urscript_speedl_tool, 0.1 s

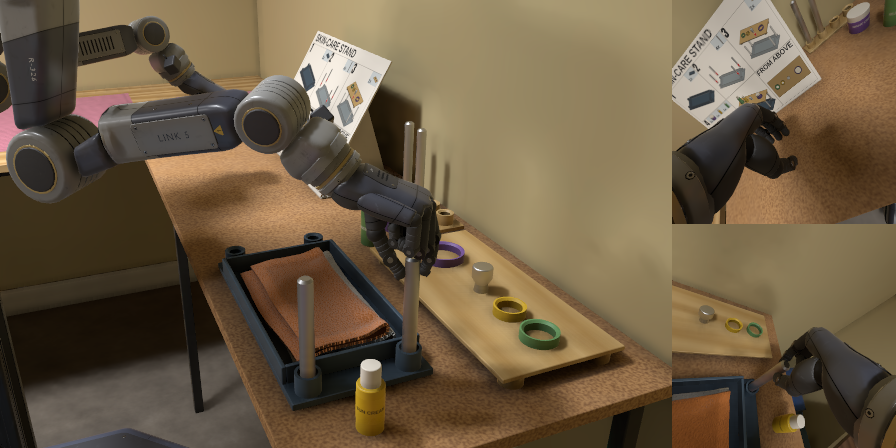R 85 371 698, 19 98 -3, 97 -20 -15, 4, tips 15 34 124, 16 62 125, 7 45 63, -10 43 56, -22 42 51. L -243 409 1329, 0 100 0, -93 0 -36, 34, tips 15 -22 125, 21 -71 125, 4 -72 125, -13 -72 122, -28 -74 109. Base. Camera 521, 0 41 91, 100 1 0

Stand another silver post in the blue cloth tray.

speedl(in_tool([-0.002, -0.001, -0.008, 0.00, 0.00, 0.00]), a=5) # right
rq_move(255) # right
set_thumb([-0.010, -0.070, 0.020]) # right
set_index([-0.010, 0.060, 0.020]) # right
set_middle([0.000, 0.000, 0.000]) # right
set_ring([0.000, 0.000, 0.000]) # right
set_little([0.000, 0.000, 0.000]) # right
speedl(in_tool([0.000, 0.000, 0.000, 0.00, 0.00, 0.00]), a=5) # left
rq_move(164) # left
set_thumb([0.000, 0.000, 0.000]) # left
set_index([0.000, 0.000, 0.000]) # left
set_middle([0.000, 0.000, 0.000]) # left
set_ring([0.000, 0.000, 0.000]) # left
set_little([0.000, 0.000, 0.000]) # left
set_base([0.000, 0.000, 0.00])
